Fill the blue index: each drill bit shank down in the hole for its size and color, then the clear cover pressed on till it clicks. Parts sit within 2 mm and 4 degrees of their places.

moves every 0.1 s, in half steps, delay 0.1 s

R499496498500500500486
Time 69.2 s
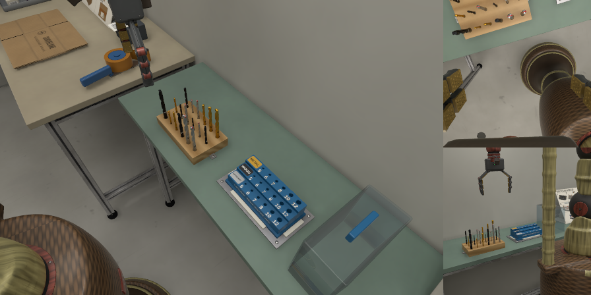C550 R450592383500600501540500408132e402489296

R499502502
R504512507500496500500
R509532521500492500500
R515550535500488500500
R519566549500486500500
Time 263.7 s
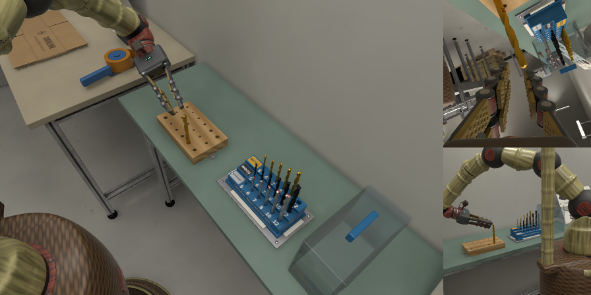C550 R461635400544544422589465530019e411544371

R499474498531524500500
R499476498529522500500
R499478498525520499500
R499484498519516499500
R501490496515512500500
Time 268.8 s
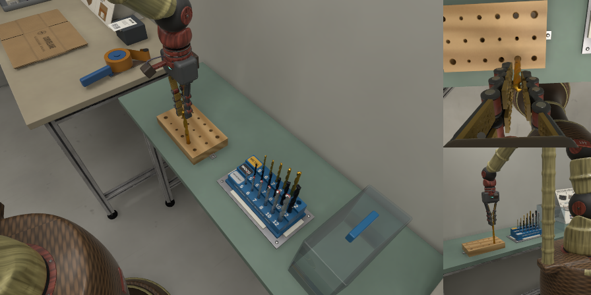C550 R469634396500600500560500420011e421507322

R532442476
R553446459
R572446445
R581448436
R583452434
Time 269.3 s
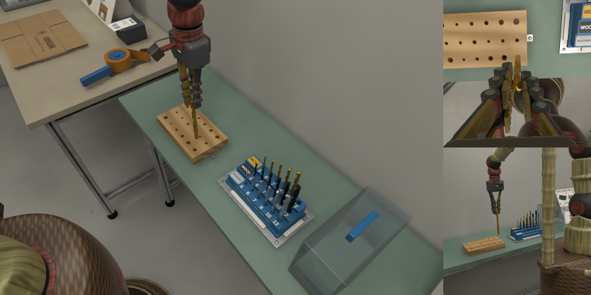C550 R479620389500600501560501420011e421502315

R583454434
R585454435
R583458434
R586458433
R586458433
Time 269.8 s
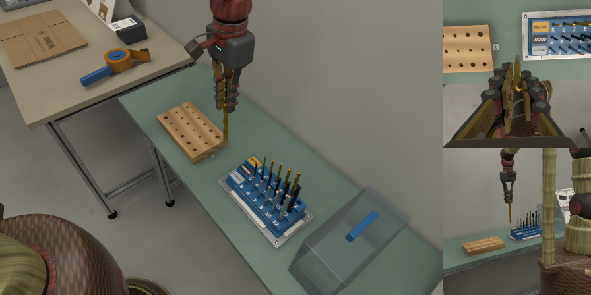C550 R501609372499600501560501420011e427501309

R586458433
R586460433
R586462433
R588466433
R586470433
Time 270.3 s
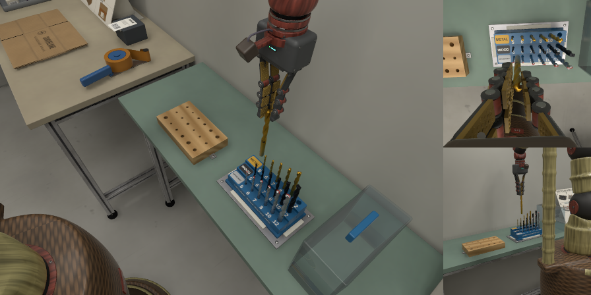C550 R523600356500600500560501420011e436502304

R583478434
R578490437
R560510450
R541528466
R517546484
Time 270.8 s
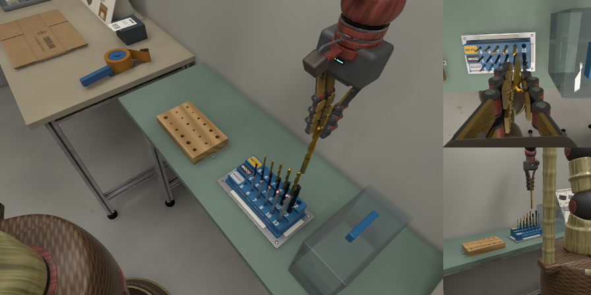C550 R544597340499600500560501420011e448506302

R504554495
R496546499501500498500
R496530499
R497512497
hold
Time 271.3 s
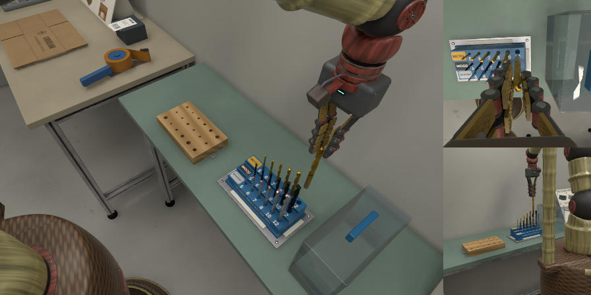C550 R546608339501600500560500420011e451509302

hold
hold
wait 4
R497516497
R495536496
R495554496
